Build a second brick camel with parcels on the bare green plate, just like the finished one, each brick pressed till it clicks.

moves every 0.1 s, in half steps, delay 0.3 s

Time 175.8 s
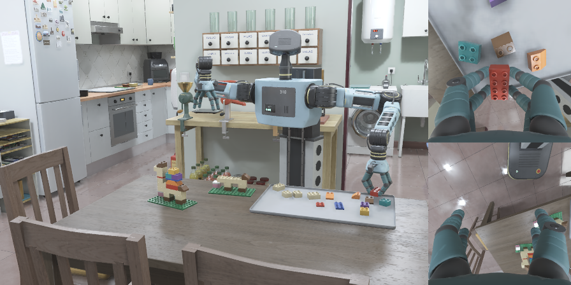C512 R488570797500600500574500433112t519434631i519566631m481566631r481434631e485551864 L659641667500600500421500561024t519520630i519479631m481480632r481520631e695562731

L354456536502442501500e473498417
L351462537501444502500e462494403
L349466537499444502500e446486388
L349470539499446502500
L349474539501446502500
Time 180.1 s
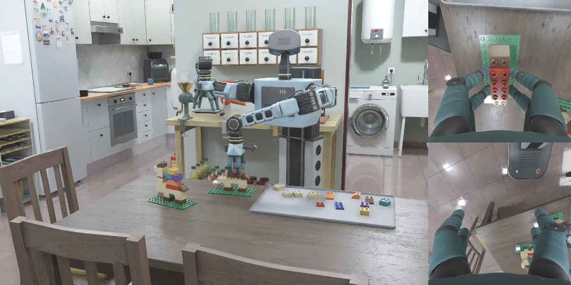C512 R488570797500600500574500433112t519434631i519566631m481566631r481434631e485551865 L522631702501600501467502406024t519520630i519479631m481480632r481521631e594554686

L502512501
L502516501
L502522501
L502524501
L502524501
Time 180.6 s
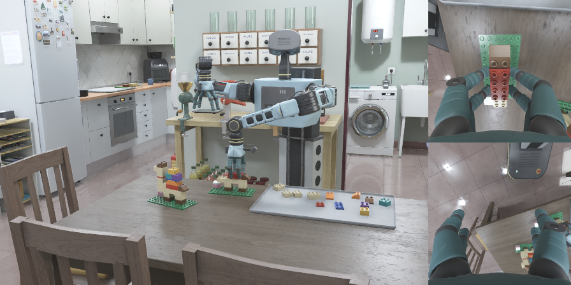C512 R488570797500600500574500433112t519434631i519566631m481566631r481434631e485551865 L522633702500600501467501406024t519520630i519480631m481480631r481521631e593555686

Lt500471485i500542472m500542471
L502518499
L502508499
L502498501
L502496501
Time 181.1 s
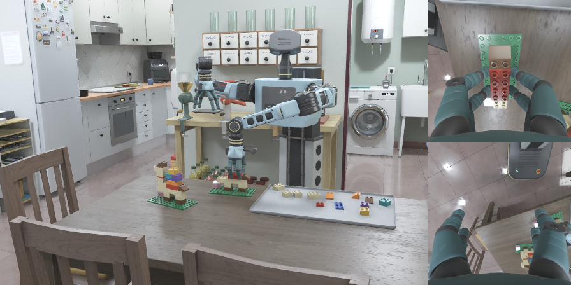C512 R488570798500600500574500433112t519434631i519566631m481566631r481434631e485551865 L522634702500600501467501406024t519520630i519480631m481480631r481521631e593556686

hold
hold
hold
hold
hold
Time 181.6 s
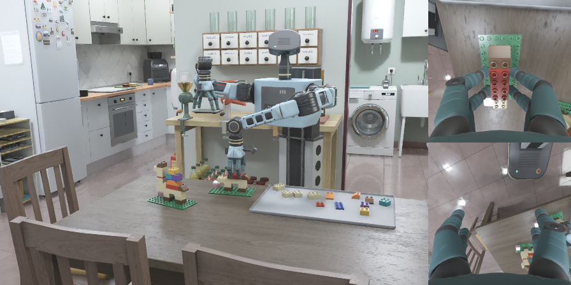C512 R488570797500600500574500433112t519434631i519566631m481566631r481434631e485551865 L522634702501600502467502406024t519520630i519480631m481480631r481521631e593556686

Lt500478490i500534482m500534481r500466482
Lt500492498i500513496m500513496r500487496
Lt500501500i500499500m500499500r500501500
Lt500503500i500497500m500497500r500503500
Lt500504500i500497500m500497500r500504500
hold
Lt500501500
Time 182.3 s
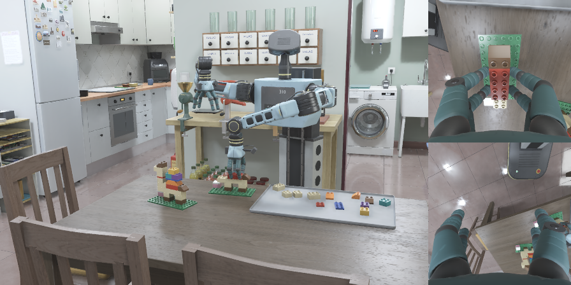C512 R488570797500600500574500433112t519434631i519566631m481566631r481434631e485551865 L522633702501600501467502406029t519522630i519477631m481477631r481523631e593555686

Lt500501500i500498500m500497500r500502500
Lt500501501
Lt500502501i500498500
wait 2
L502488501t499503500i500497500m500497500r500502500
L504474499500498500500
L511456497500494500500i500498500m500498500r500502500
L523446494500484500500t500501500
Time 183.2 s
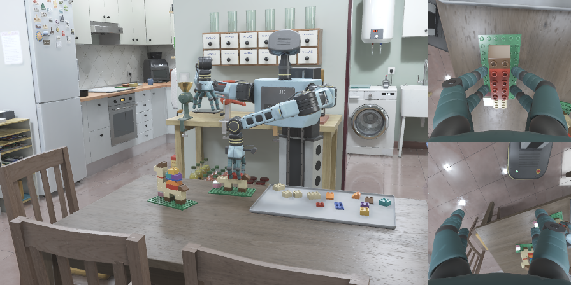C512 R488570797500600500574500433112t519434631i519566631m481566631r481434631e485551865 L522633702501600501467502406038t519527631i519473631m481473631r481527631e593555686

L553446482500466500500
L588454472499448502500
L618470460500436500500
L637482453500432500500
L646496451501432498500
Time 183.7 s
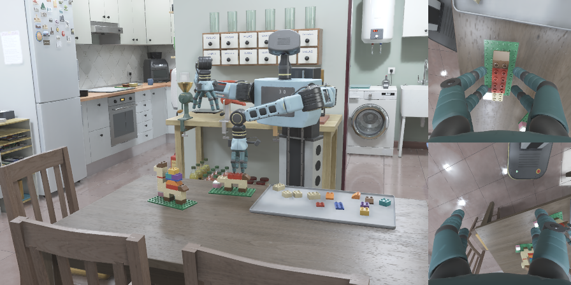C512 R488570797500600500574500433112t519434631i519566631m481566631r481434631e485551865 L529623699500600501484501401042t518529631i519471631m481471631r481529631e602549682

L650504451501432498500e647498489
L650512451501434498500e651502503
L650516451501436498500
L650520453501436498500
L650524453501436498500
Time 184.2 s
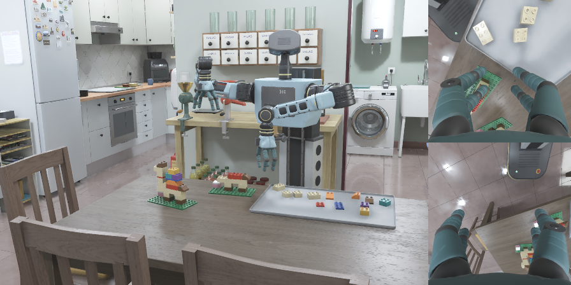C512 R488570797500600500574500433112t519434631i519566631m481566631r481434631e485551865 L559622688499600500533501406042t518529631i519471631m481471631r481529631e633547677

L650528453501434498500
L648532452501434498500
L645536453501432496500
L639538454499432496500
L618538462499438496500
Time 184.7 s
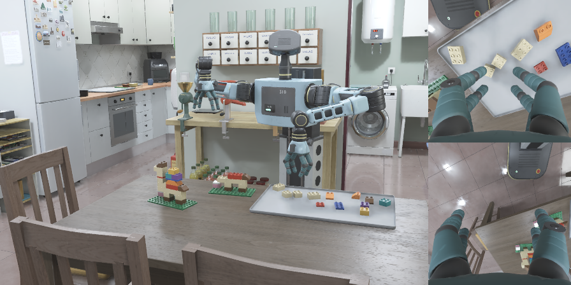C512 R488570797500600500574500433112t519434631i519566631m481566631r481434631e485551865 L590627677498600500573502431042t518529631i519471631m481471631r481529631e665554687

L594536472499448498500
L562534481499462498500
L536532490499474498500
L518526495
L509520498
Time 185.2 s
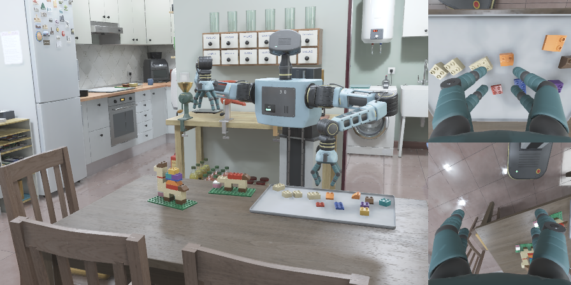C512 R488570797500600500574500433112t519434631i519566631m481566631r481434631e485551864 L613635669499600500594501467042t518529631i519471631m481471631r481529631e680559700

L504512501
L501506502500500500500
hold
hold
hold
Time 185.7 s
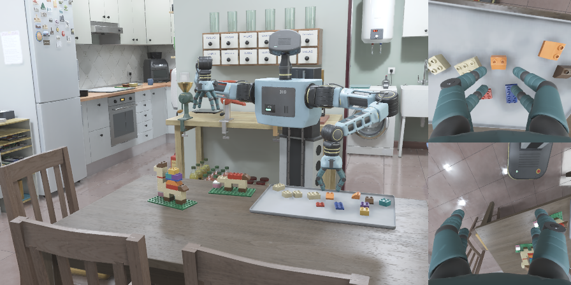C512 R488570797500600500574500433112t519434631i519566631m481566631r481434631e485551864 L615639668500600500596500473042t518529631i519471631m481471631r481529631e680559701

hold
hold
L499498502
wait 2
L499514504
L499528504
L499540504
L499540502
L501532502
